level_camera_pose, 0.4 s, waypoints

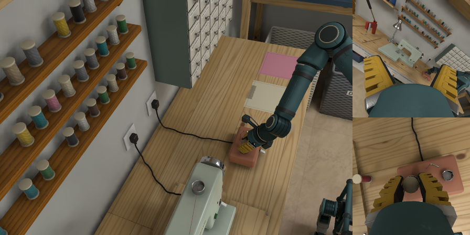R 193 1068 813, -50 83 26, 47 0 88, 28. L 662 666 162, -98 7 19, 14 -41 90, 87. Camera 1172, -5 74 67, 100 7 0
R548767453450583526547500588028 L665666290402507519514459590087

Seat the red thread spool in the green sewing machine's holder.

R548767453450583526547500588039
